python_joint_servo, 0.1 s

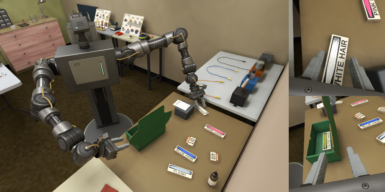R joints 90 -3 -115 40 -14 69 -112, 620 114 175, -37 80 -47, 91 42 0, 40. L joints 9 105 -66 103 6 -8 -73, 375 698 34, 62 14 -77, 23 -97 0, 49. Torso joints 535. Base. Camera 1147 114 867, -76 17 -62, 26 96 -5
right.servo_j([1.569, -0.048, -2.003, 0.690, -0.239, 1.207, -1.955])
right.gripper.move(0.040)
left.servo_j([0.155, 1.840, -1.152, 1.798, 0.104, -0.135, -1.280])
left.gripper.move(0.049)
torso.move(0.535)
base.move(0.000, 0.000, 0.000)

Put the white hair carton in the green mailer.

left.servo_j([0.148, 1.801, -1.154, 1.773, 0.112, -0.145, -1.298])
left.gripper.move(0.045)
